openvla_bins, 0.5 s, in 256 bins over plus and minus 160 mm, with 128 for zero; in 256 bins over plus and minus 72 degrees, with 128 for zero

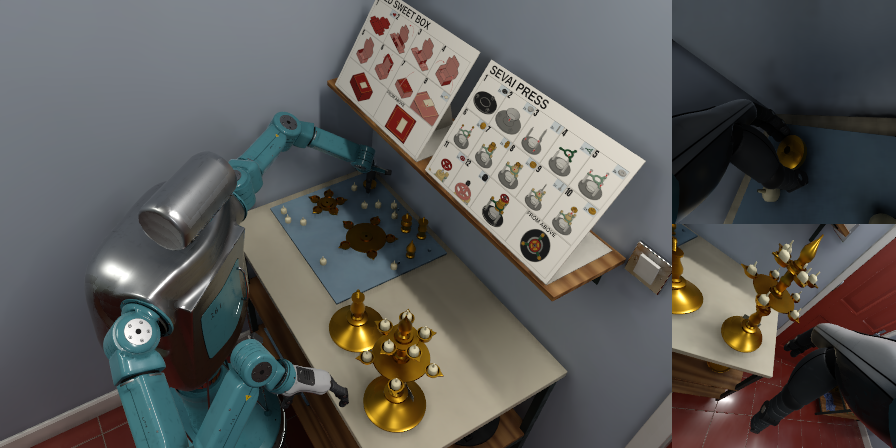R -47 371 1182, 0 71 71, 99 -9 8, 96, tips 15 -12 123, 21 106 124, 4 106 125. L 120 -148 2014, 0 70 71, -17 70 -69, 59, tips 15 -10 124, 24 -84 126, 6 -83 125. Base. Camera 1347, -1 -71 -71

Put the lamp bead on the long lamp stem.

128 128 128 128 128 128 255 128 128 128 128 128 128 128 128 128 128 128 128 128 128 128 114 128 123 128 128 135 128 128 135 128 128 128 128
